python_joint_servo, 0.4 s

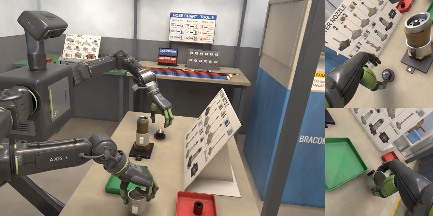R joints 90 76 -94 111 82 -50 11, 475 -309 41, 0 1 -100, 89 45 0, 51, tips 15 13 125, 24 79 126, 6 79 125, -10 40 66, -21 39 59. L joints 107 56 -108 114 78 -50 34, 491 175 83, 0 0 -100, -86 51 -1, 59, tips 15 -10 124, 24 -84 125, 6 -84 125, -10 -40 66, -21 -39 60. Torso joints 350. Base. Camera 581 -942 572, -7 94 -35, 99 10 6
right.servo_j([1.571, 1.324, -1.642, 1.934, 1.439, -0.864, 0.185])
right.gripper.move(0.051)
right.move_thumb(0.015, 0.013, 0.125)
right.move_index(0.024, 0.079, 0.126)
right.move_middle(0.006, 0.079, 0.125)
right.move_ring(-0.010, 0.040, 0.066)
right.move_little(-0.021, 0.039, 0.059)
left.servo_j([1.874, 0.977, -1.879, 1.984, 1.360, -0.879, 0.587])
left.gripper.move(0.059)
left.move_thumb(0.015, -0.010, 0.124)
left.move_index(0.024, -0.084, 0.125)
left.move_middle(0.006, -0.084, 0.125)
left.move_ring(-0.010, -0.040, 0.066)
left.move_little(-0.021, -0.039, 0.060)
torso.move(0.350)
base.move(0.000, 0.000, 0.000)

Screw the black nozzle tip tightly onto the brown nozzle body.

right.servo_j([1.603, 1.328, -1.610, 1.938, 1.478, -0.920, 0.172])
right.gripper.move(0.034)
right.move_thumb(0.019, 0.056, 0.111)
right.move_index(0.022, 0.057, 0.121)
right.move_middle(0.005, 0.057, 0.118)
right.move_ring(-0.010, 0.040, 0.061)
right.move_little(-0.020, 0.040, 0.055)
left.servo_j([1.874, 0.978, -1.879, 1.985, 1.359, -0.879, 0.587])
